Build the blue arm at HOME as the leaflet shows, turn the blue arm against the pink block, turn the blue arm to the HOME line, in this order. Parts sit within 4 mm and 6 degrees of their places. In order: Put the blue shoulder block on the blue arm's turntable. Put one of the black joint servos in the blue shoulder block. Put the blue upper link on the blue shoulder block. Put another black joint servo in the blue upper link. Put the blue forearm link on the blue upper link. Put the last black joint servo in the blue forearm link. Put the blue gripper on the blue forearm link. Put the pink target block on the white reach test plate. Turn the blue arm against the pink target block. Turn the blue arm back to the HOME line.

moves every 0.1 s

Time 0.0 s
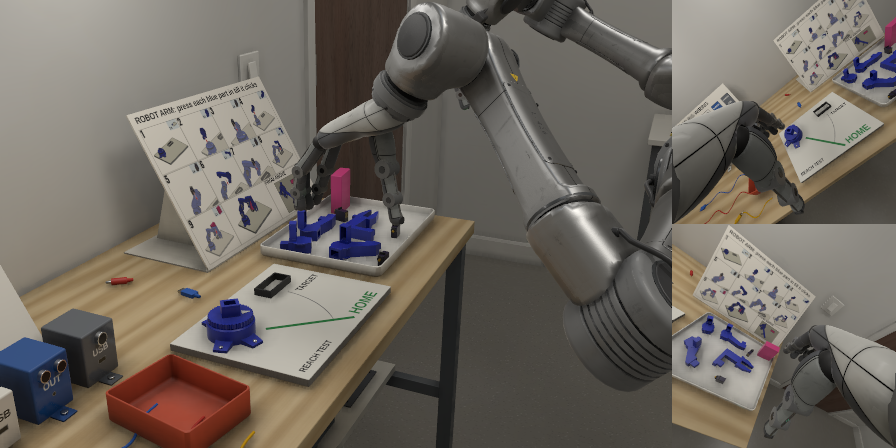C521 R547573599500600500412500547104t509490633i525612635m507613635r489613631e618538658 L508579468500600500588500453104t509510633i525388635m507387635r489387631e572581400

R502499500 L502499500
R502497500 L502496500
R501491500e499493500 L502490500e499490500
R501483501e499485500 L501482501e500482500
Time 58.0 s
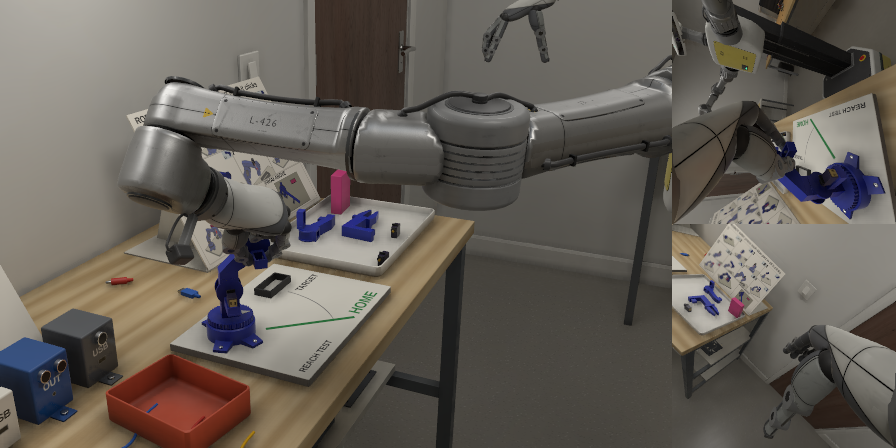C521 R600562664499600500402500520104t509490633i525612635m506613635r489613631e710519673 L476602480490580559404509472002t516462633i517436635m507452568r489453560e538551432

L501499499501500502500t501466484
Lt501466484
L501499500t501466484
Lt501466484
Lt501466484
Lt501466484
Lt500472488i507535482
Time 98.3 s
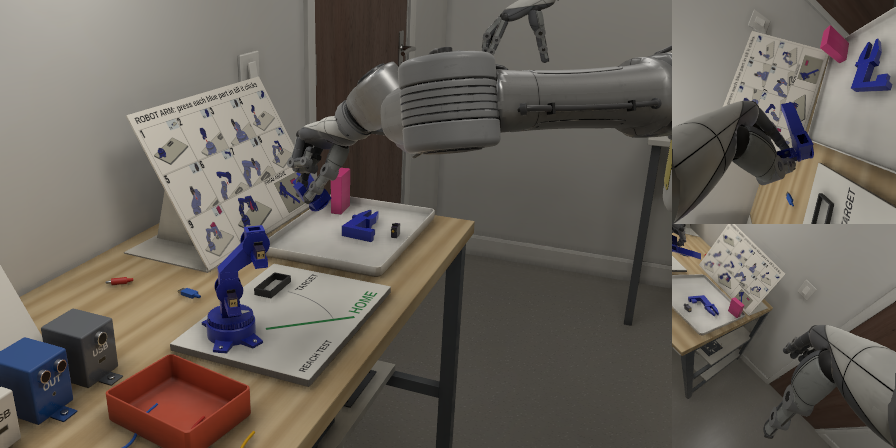C521 R600562664499600500402499520104t509490633i525612635m506613635r489613631e710519672 L488600543461591486554511416003t516464633i517438635m507451568r488453560e534541441

L501493474509485491500t504463482
L501493474509485491500t504463482
L501493474509484491500t504463482
L501493474509484491500t504463482
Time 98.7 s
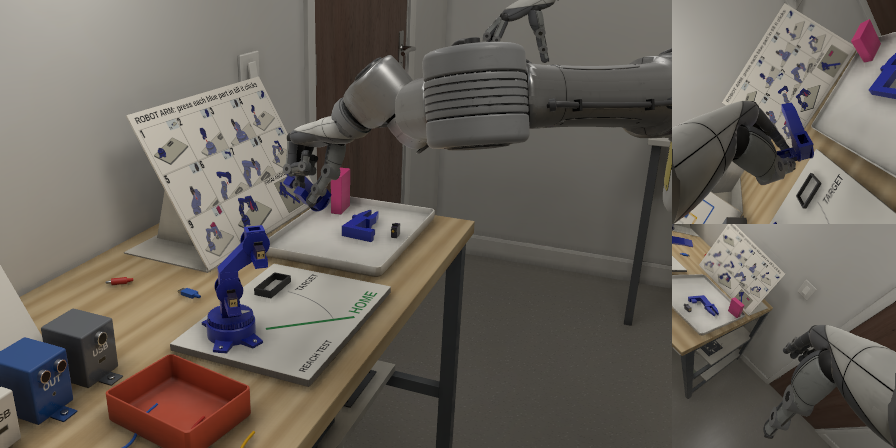C521 R600562664499600500402499520104t509490633i525612635m506613635r489613631e710519672 L489598533475596492572513432003t516464633i517438635m507451568r488453560e539538433

L501494474508485491500t504463482
L501493474508485492500t504463482
L501493474509485492500t504463482
L501493473509485491500t504463482
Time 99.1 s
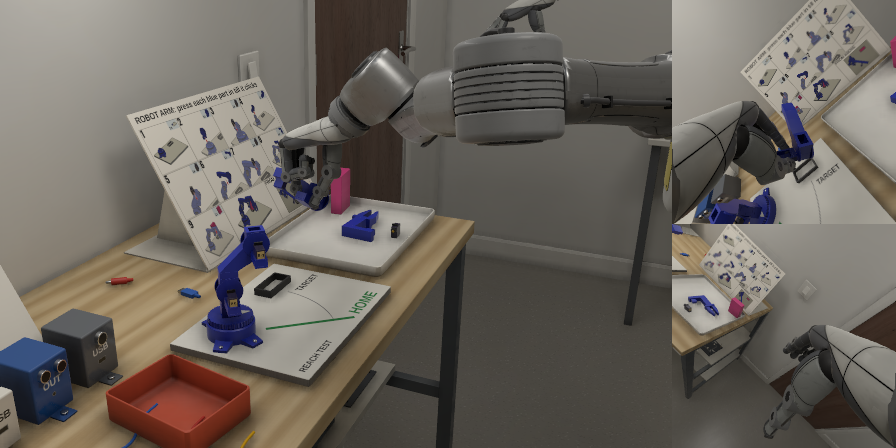C521 R600562664499600500402500520104t509490633i525612635m506613635r489613631e710519672 L490596524486599499585511449003t516464633i517438635m507451568r488453560e545534424

L501494473509485491500t504463482
L501494473509485492500t504463482
L502493473509485493500t504463482
L502493472510485495500t503463482
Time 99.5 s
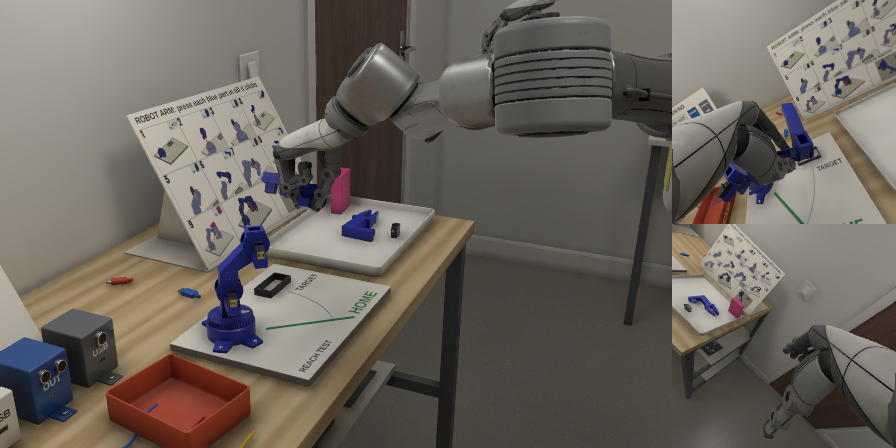C521 R600562664500600500402500520104t509490633i525612635m506613635r489613631e710519672 L491593512498599513596505473003t516464633i517438635m507451568r488453560e553530417

L503493472511485497500t503463482
L503493472512485498500t503463482
L504493473512485500500t503463482
L504494473512484501500t503463482
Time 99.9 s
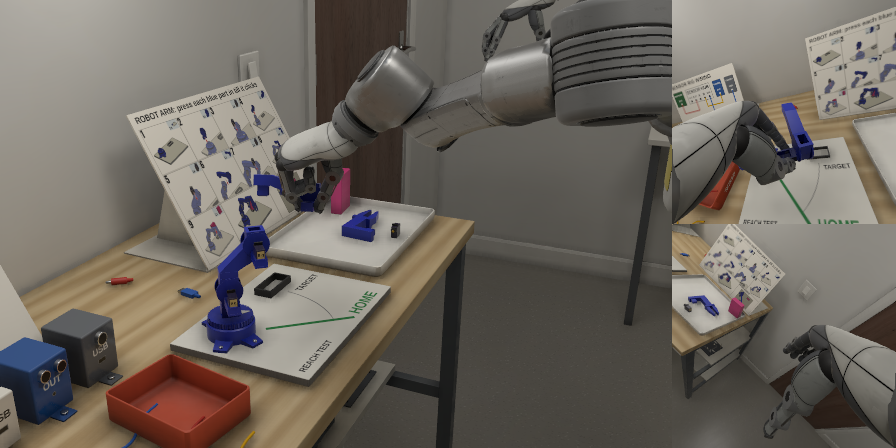C521 R600562664499600500402500520104t509490633i525612635m506613635r489613631e710519672 L492590501496596529600505496003t516464633i517438635m507451568r488453560e564525409

L504494474511484501500t503463482
L503493474512485500500t503463482
L503495474512485500500t503463482
L504502476511486501500t503463482
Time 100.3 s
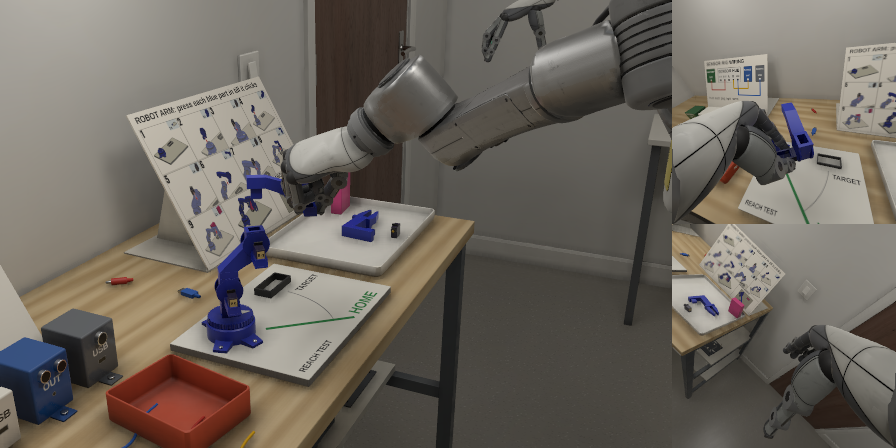C521 R600562664500600500402500520104t509490633i525612635m506613635r489613631e710519673 L493588491487589543598505520003t516464633i517438635m507451568r488453560e575519404

L504510480509488501500t503463482
L502515488505493500500t503463482
L501517495t503463482
L501512499t503463482
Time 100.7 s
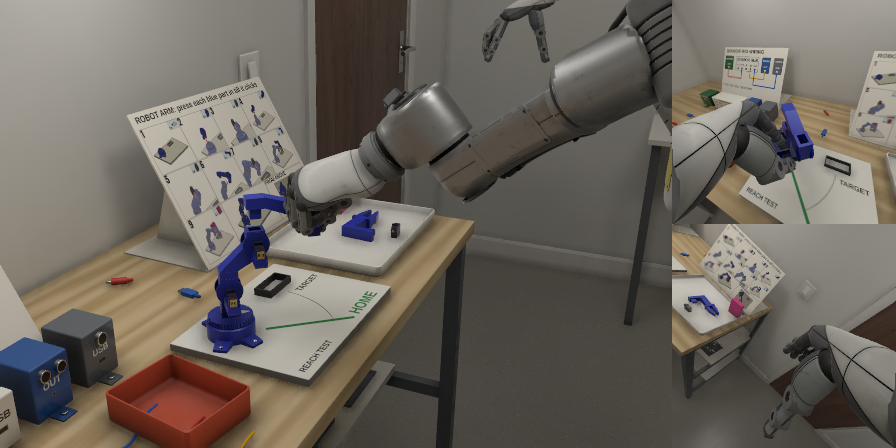C521 R600562664500600500402500520104t509490633i525612635m506613635r489613631e710519673 L493593485481585549595504531003t516464633i517438635m507451568r488453560e577519403

Lt503463482
L501499499t503463482
Lt503463482
L501499499501500500500t503463482
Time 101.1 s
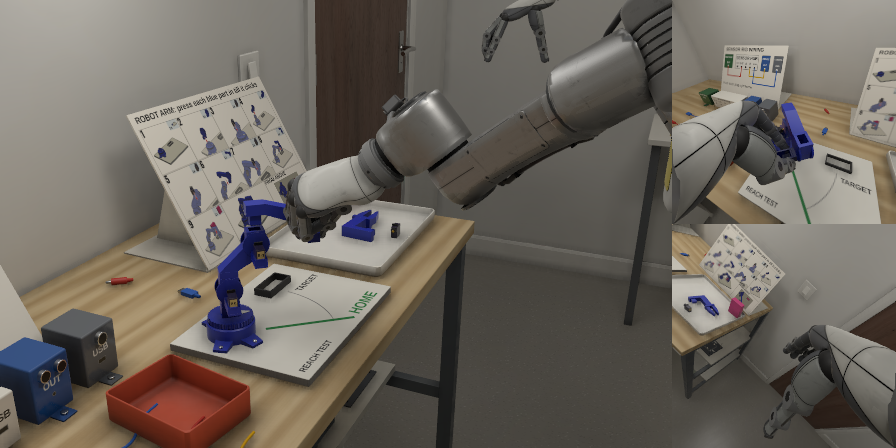C521 R600562664499600500402499520104t509490633i525612635m506613635r489613631e710519673 L493594485481585549595504531003t516464633i517438635m507451568r488453560e577519403

L500502500502500501500t503463482
L500504500503500501500t503463482
L500505500503500501500t503463482
L500503499t503463482
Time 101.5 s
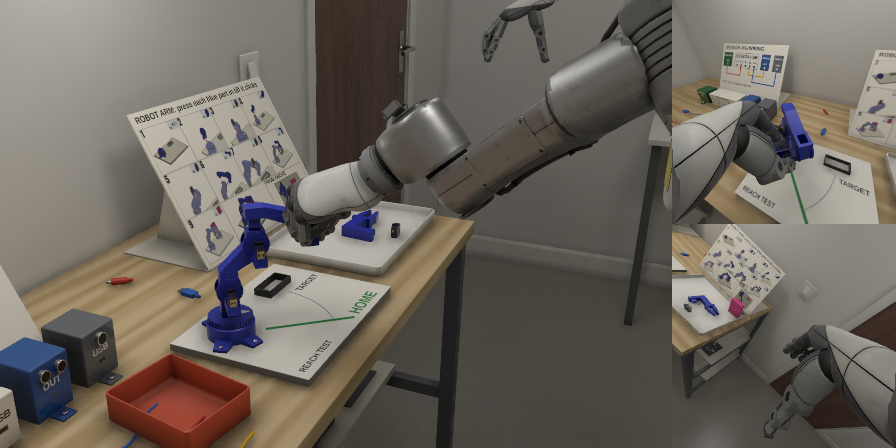C521 R600562664500600500402500520104t509490633i525612635m506613635r489613631e710519673 L493596486480583551595503531003t516464633i517438635m507451568r488453560e577520403

L500502499t503463482
L501501499t503463482
L502501500t503463482
L502501500t503463482
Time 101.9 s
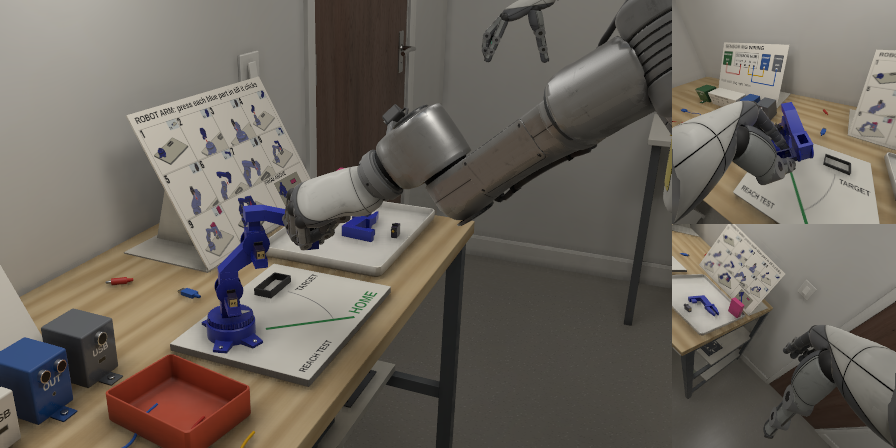C521 R600562664500600500402500520104t509490633i525612635m506613635r489613631e710519673 L493597486480583552595504531003t516464633i517438635m507451568r488453560e576520403

L501502500t503463482
L501503499t503463482
L501504499t503463482
L501504500t503463482
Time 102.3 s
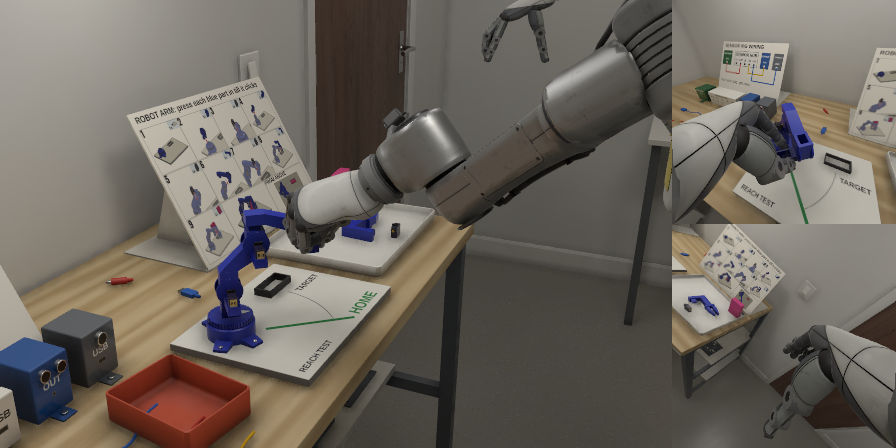C521 R600562664500600500402500520104t509490633i525612635m506613635r489613631e710519673 L493598485480583552595504531003t516464633i517438635m507451568r488453560e576520403

L501503500499499498500t503463482
L501503500498499496500t503463482
L501503501497500496500t503463482
L500502500497500496500t503463482
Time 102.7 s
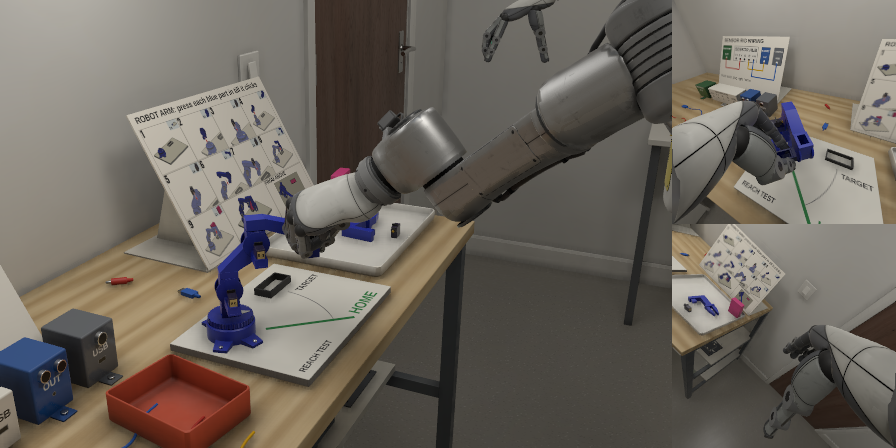C521 R600562664500600500402500520104t509490633i525612635m506613635r489613631e710519673 L493600486483585550595500531003t516464633i517438635m507451568r488453560e574521404

L501501500t503463482
Lt503463482
Lt503463482
Lt503463482
Lt503463482
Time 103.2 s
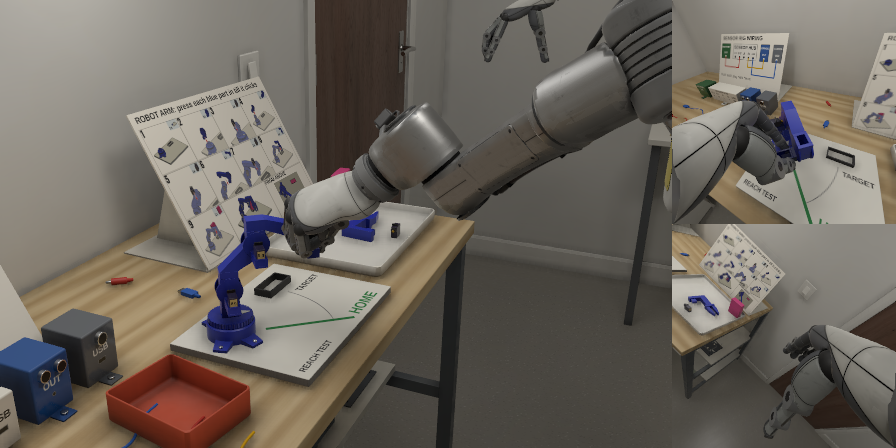C521 R600562664500600500402500520104t509490633i525612635m506613635r489613631e710519673 L493600486485586548595499532003t516464633i517438635m507451567r488453560e574522404

L501501499502500503500t503463482
L502501499504500506500t503463482
L502500498503500505500t503463482
Lt503463482
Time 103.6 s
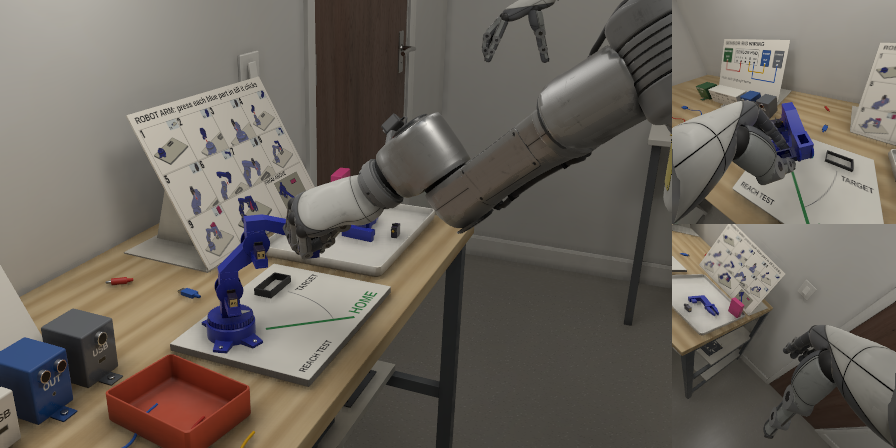C521 R600562664499600500402500520104t509490633i525612635m506613635r489613631e710519673 L493600486480584551595503532003t516464633i517438635m507451567r488453560e575522404

Lt502463482
L501499500t502463482
Lt502463482
Lt502463482
Lt502463482
Lt502463482
L502500500t502463482
L502500501t502463482
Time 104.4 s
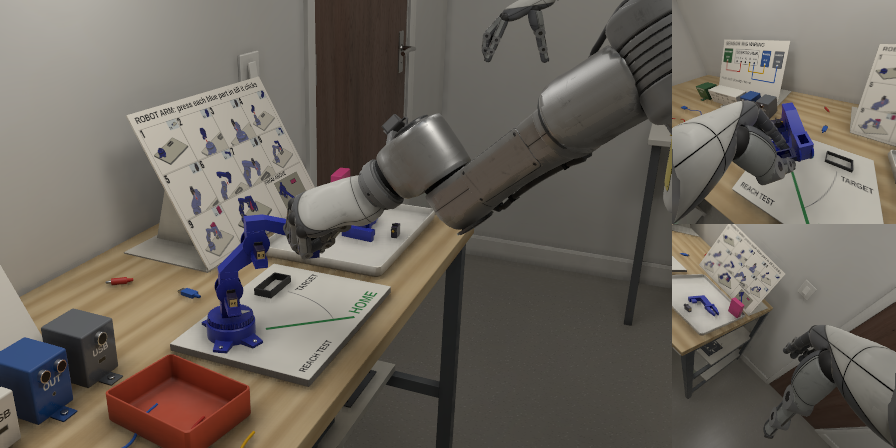C521 R600562664500600500402500520104t509490633i525612635m506613635r489613631e710519673 L493600486480583551595503532003t516464633i517438635m507451567r488453560e575521404

Lt502463482i508537478
Lt502463482
Lt502463482
Lt502463482
Lt501480493i504520491
L502501500t500501500i500501500
Li499500500
